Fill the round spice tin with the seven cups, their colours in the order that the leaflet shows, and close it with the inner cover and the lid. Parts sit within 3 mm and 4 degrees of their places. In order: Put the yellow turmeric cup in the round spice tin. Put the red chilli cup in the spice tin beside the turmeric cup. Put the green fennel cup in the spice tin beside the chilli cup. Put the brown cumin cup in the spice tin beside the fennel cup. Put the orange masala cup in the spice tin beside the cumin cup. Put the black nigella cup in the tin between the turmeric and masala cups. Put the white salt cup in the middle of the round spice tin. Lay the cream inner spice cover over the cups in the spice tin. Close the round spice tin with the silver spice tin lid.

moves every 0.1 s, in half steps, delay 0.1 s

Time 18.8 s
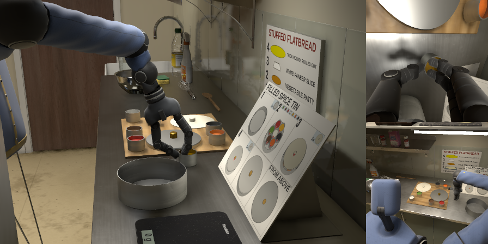C518 R498628579537593502593463506006t500483676i515512678m485511678e416516486

R497442502t500510496
R495422496m500492497e476466495
R494416472498504501500t500511496i500491497e464464482
R489424446500508503500e455474467
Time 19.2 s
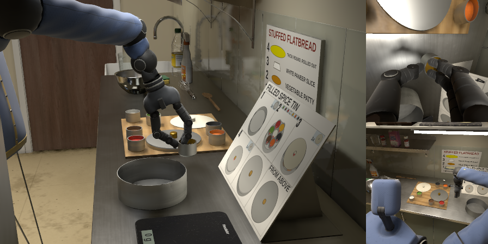C518 R498615577537593502593463506006t500483676i515511678m485511678e411509485

R485448424501512502500e448490452
R484472409500514500500m500491497e446504443
R483488405500516500500e446512443
R483494402498516501500e448514444
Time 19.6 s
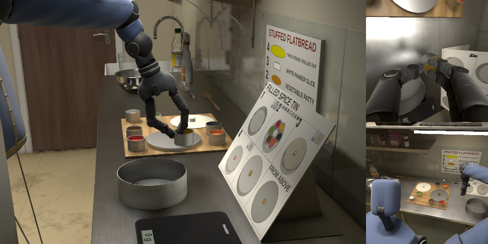C518 R495606559537593500593463497005t500483676i515511678m485511678e398508473

R482496401497516500500e449520446
R482496403499516498500e449524446
R481502409498514501500e452524451
R484508419498512501500e460522460
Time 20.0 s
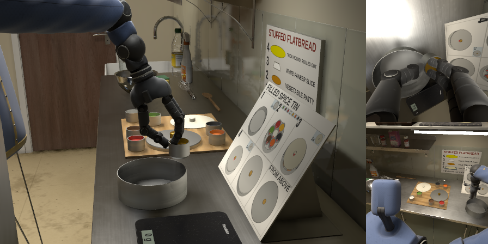C518 R491606536536593495592463486005t500482676i515511678m485510678e386512461

R490514444498510501500
R494516469499506498500
R497510487499504498500
hold
